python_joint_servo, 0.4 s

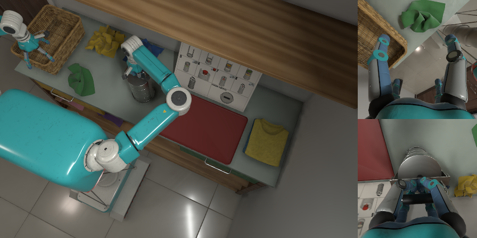R joints 84 48 -65 99 95 -94 28, 456 -148 223, -1 4 -100, 76 65 2, 0, tips 0 -5 122, 5 0 121, 0 5 121, -5 0 122. L joints 65 77 -36 128 -74 106 -22, 338 298 275, -1 0 -100, 0 -100 0, 126, tips 0 73 123, 73 0 123, 0 -73 123, -73 0 123. Torso joints 451. Base. Camera -44 -583 1330, 31 14 -94, 40 -92 0
right.servo_j([1.466, 0.834, -1.128, 1.735, 1.659, -1.647, 0.493])
right.gripper.move(0.000)
right.move_thumb(0.000, -0.005, 0.122)
right.move_index(0.005, 0.000, 0.121)
right.move_middle(0.000, 0.005, 0.121)
right.move_ring(-0.005, 0.000, 0.122)
left.servo_j([1.128, 1.338, -0.634, 2.234, -1.289, 1.849, -0.379])
left.gripper.move(0.126)
left.move_thumb(0.000, 0.073, 0.123)
left.move_index(0.073, 0.000, 0.123)
left.move_middle(0.000, -0.073, 0.123)
left.move_ring(-0.073, 0.000, 0.123)
torso.move(0.451)
base.move(0.000, 0.000, 0.000)

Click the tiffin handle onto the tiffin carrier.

right.servo_j([1.482, 0.834, -1.116, 1.723, 1.676, -1.662, 0.489])
right.move_thumb(0.000, -0.003, 0.123)
right.move_index(0.003, 0.000, 0.122)
right.move_middle(0.000, 0.004, 0.123)
right.move_ring(-0.003, 0.000, 0.123)
